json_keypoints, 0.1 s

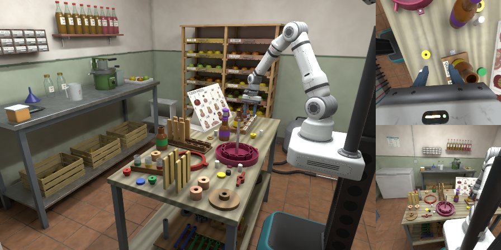R 448 -210 152, 3 15 -99, 99 -17 0, 50. Base. Camera 135 1318 647, 42 -84 -35, -90 -45 0
{"arm": {"points": [444.7, -228.8, 270.5, 413.6, -204.4, 151.8, 483.0, -216.5, 152.1]}, "base": [0.0, 0.0, 0.000]}

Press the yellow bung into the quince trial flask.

{"arm": {"points": [424.9, -222.7, 237.8, 390.4, -196.1, 120.6, 460.8, -197.2, 120.7]}}
